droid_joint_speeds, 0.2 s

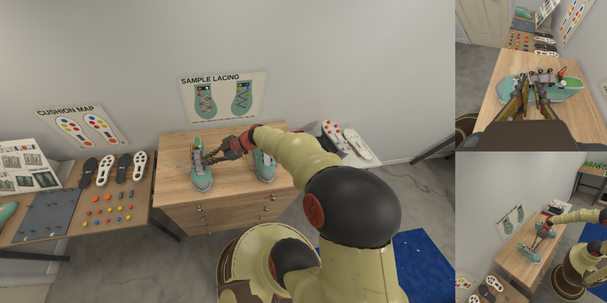R joints 0 -35 80 85 62 59 -137, 467 215 1078, 13 76 -64, 97 3 24, 12. Torso joints 252. Camera 41 188 1733, 57 -9 -81, -16 -99 0

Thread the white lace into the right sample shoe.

[0.24, 0.43, 0.17, -0.40, 0.17, 0.58, -0.50, 0.91, 0.000]
